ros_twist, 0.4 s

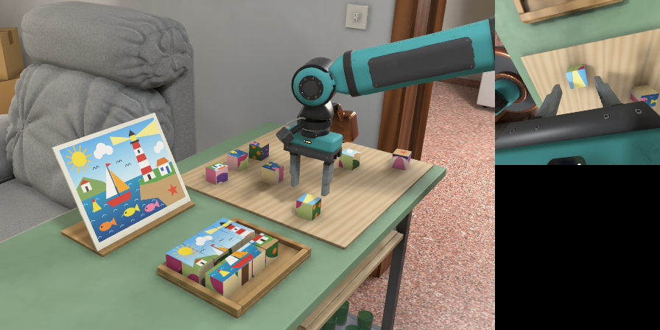R 611 161 82, 0 0 -100, 100 5 0, 62. Camera 114 1014 577, 56 -72 -42, -79 -62 1

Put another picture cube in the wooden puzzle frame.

twist: {linear: {x: 0.000, y: 0.002, z: -0.018}, angular: {x: 0.00, y: 0.00, z: -0.01}}
gripper: {position: 0.062}
